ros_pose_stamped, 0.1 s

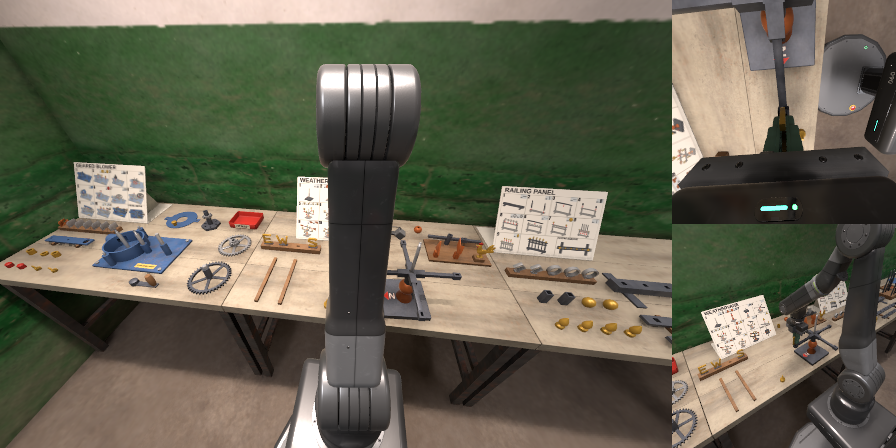R 428 -26 181, 1 -2 -100, -100 -7 -1, 5. Base. Head 7 38. Camera -83 11 736, 79 10 -61, 12 -99 0
pose: {position: {x: 0.4275, y: -0.0265, z: 0.1806}, orientation: {x: 0.731, y: -0.683, z: 0.008, w: 0.004}}
gripper: {position: 0.0055}
base: {forward: 0.0000, left: 0.0000, turn_left: 0.000}
head: {pan: 0.124, tilt: 0.655}

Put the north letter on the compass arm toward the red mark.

pose: {position: {x: 0.4272, y: -0.0265, z: 0.1772}, orientation: {x: 0.731, y: -0.683, z: 0.008, w: 0.004}}
gripper: {position: 0.0003}
head: {pan: 0.122, tilt: 0.656}
